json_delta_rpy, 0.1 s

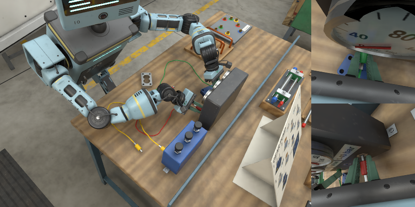R 650 166 56, 64 56 -52, 4 -71 -71, 16. L 637 342 57, 53 2 -85, 6 -100 1, 16. Base. Camera 899 -490 928, -38 48 -79, 72 69 6

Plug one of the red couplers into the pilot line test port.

{"right": {"grip": 0.28}, "left": {"grip": 0.00}}
